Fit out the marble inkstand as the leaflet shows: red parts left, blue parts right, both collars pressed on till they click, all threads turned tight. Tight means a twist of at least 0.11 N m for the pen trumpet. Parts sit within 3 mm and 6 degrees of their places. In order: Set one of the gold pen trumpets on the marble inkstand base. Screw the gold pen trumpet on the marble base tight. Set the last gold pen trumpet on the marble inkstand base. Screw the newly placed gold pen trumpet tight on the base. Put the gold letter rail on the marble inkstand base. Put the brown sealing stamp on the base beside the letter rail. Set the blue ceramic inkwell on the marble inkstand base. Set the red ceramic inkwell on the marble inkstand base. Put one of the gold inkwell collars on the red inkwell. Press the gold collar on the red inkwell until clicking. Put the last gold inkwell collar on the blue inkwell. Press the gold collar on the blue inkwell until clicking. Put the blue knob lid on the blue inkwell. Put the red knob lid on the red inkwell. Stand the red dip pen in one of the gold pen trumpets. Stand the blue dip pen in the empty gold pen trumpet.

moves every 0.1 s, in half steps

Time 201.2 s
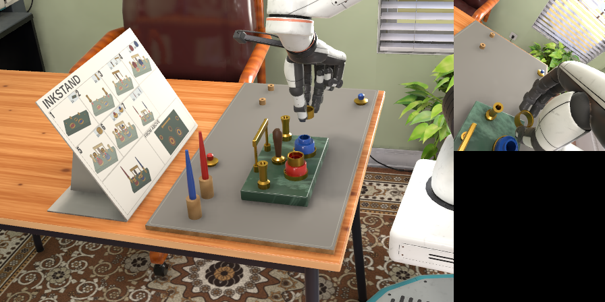C530 R532660570500600502544498590026t522541677i534588678m509587678r485561580l469560572e620562530

R480528431495512498500
R489530460496506500500
R497526486
R502516499
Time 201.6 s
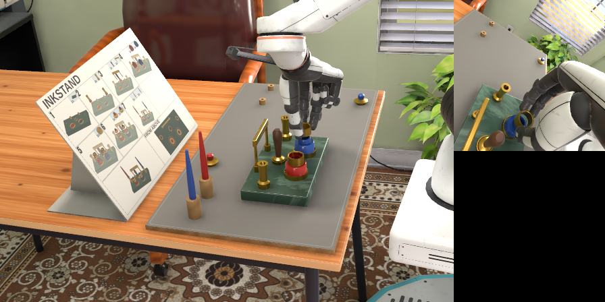C530 R530666562500600501548499588026t522541677i534588678m509587678r485561580l469560572e613562530

hold
hold
R500502500
hold
R500506500
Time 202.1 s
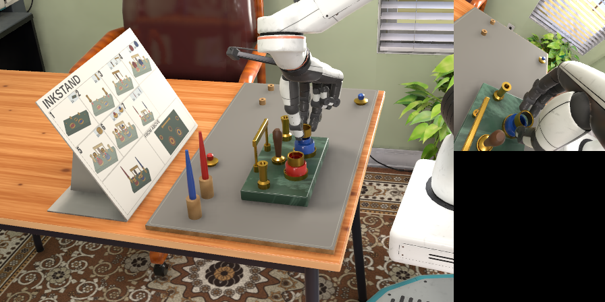C530 R530666562500600500548500588026t522541677i534588678m509587678r485561580l469560572e613562530

R502510499499498498500
R502514499
R503514501
R501516502
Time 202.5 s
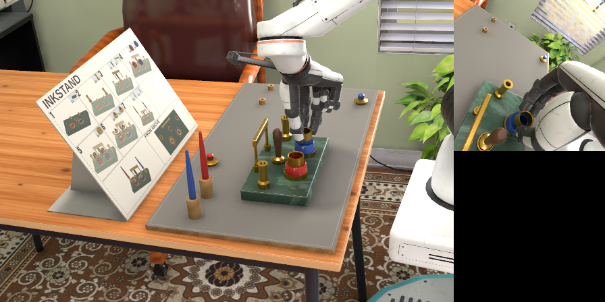C530 R530668562501600499547500588026t522541677i534588678m509587678r485561580l469560572e612562530

R501516502
R500512500
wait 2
Rt501508498i499496499m499496498
Rt500503500i500499500m500499500
Rt500499500i500501500m500501500
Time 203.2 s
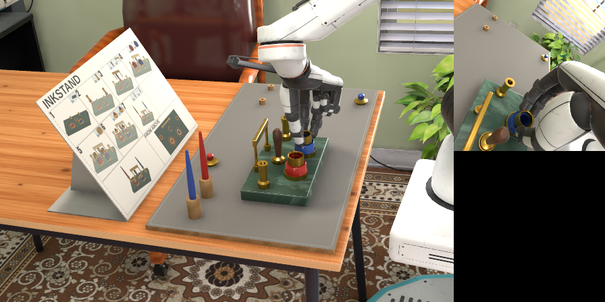C530 R530670562501600499547500588028t521540677i534590679m509589678r485561580l469560572e611562530

Rt500499500i500501500m501501500
Rt500498500i500502500m500502500
Rt500498500i500502500m500503500
Rt500495500i500507500m500507500r500499502l500499502
Rt500497500i500505500r500498506l500500504
Rt500499500r500499504l500498505
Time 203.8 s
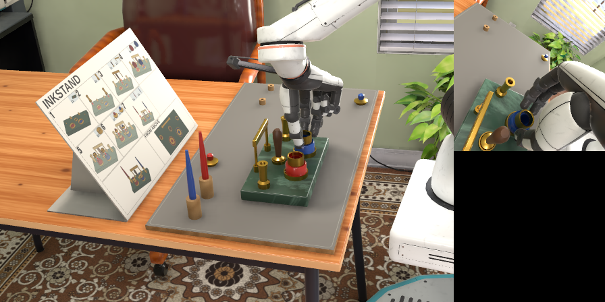C530 R530670562501600499547500588038t521536677i534596679m509595678r486560582l468559574e611562530

Rt500501500r500498509l501497508
R501500502
R501492502t500501500r500499506l501499503
R503484501r500500503l501500502
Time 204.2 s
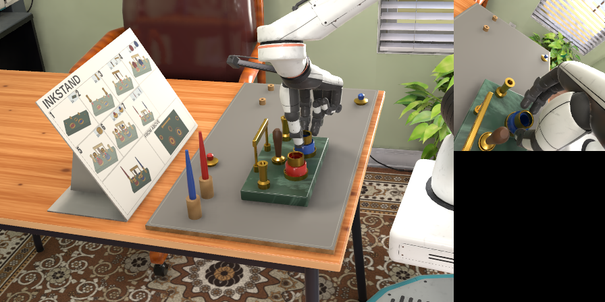C530 R530669562501600499547500588038t521537677i534596679m509596678r486558591l469556582e612562530

R502482499r500500502l501500502
R498482497r500499502
R490488487l501499502
R487496477r500500501
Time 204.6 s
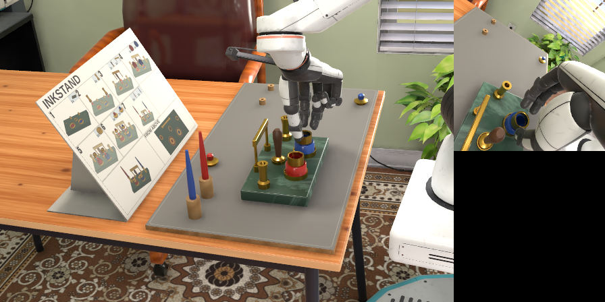C530 R530665560501600499547500588038t521537677i534596679m509596678r486557594l470556584e613562531

R485504474501498502500
R487508477
R492514486
R497520495i499499499
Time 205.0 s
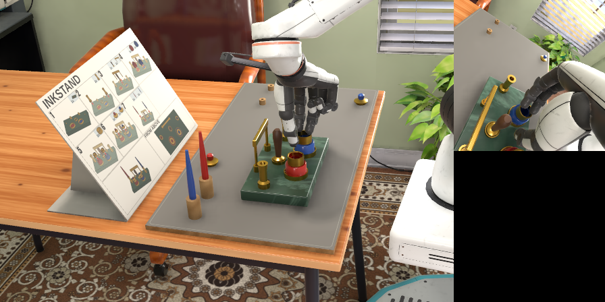C530 R527665556500600501547499589039t521537677i534598679m509597678r486557594l470555585e610562530

R501524497i499498499m499499500
R501530497i499497499
R501532497
R501536497i500496500
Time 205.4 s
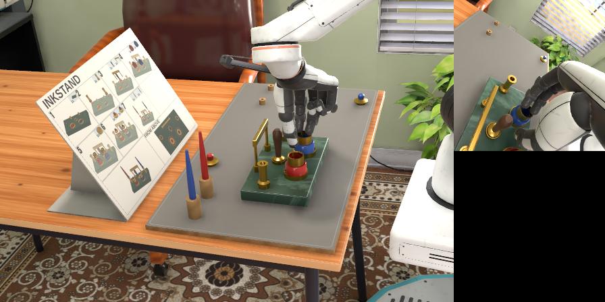C530 R527666556500600503547498588038t521537677i533597677m508596677r486557594l470555585e609562530

hold
R502536495
Ri501496501m501500502
hold
